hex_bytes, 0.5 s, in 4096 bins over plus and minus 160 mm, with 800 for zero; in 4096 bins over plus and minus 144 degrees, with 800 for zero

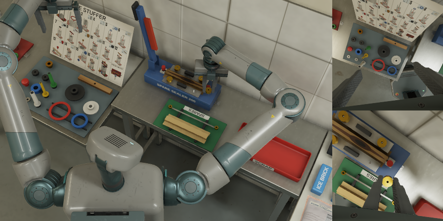R 152 1499 1051, -1 100 1, 100 1 -8, 24. L -417 1254 1167, 0 100 0, 100 0 0, 128. Base. Camera 2447, -1 85 53, 100 2 0

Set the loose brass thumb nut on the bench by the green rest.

779A10BE17FF802A3ADF980080A804800800800000800800800
